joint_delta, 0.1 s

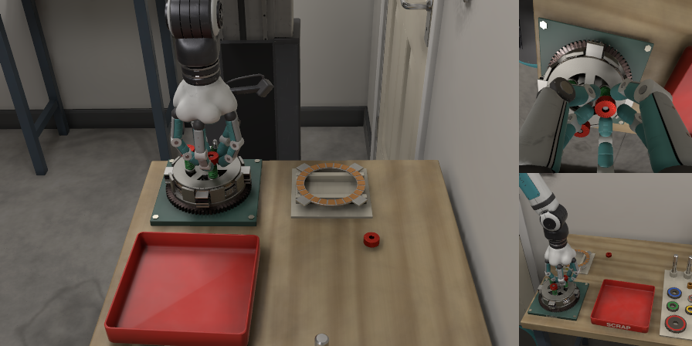R joints 0 34 120 1 25 41, 503 5 953, 0 1 -100, 74 -67 0, 31, tips 0 -23 147, 22 -7 147, 14 18 147, -14 19 146, -22 -7 147. Torso joints 816. Base. Camera 1372 173 1562, -80 -8 -59, -7 100 -5

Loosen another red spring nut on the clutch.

R500499501497499762500t500501500i500500500m500500500r500499500l500500500
